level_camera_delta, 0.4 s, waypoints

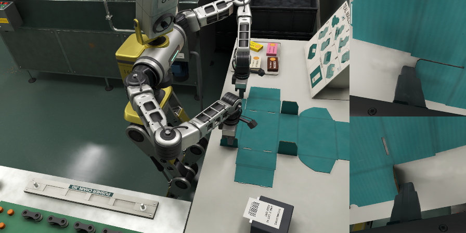R 109 1009 854, 0 100 -1, -27 -1 -96, 0. L 200 1060 1174, 0 100 1, -27 1 -96, 0. Base. Camera 1072, -8 70 71, 99 11 0

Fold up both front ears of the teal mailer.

R516518555501501500500 L500501498499500500500 B500500500
